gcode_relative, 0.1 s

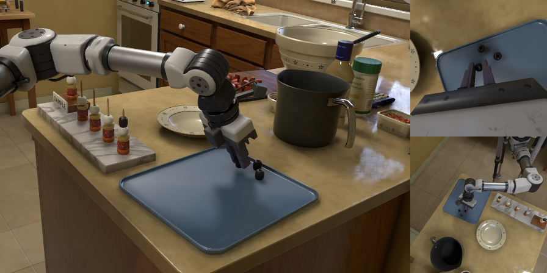R 814 -178 35, 46 -6 -89, -13 -99 0, 17. Camera 142 -720 466, 66 63 -41, 71 -70 7

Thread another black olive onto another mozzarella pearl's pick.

G91 G1 X-5.9 Y9.5 Z15.1 A0.0 B0.0 C0.0 S14.3
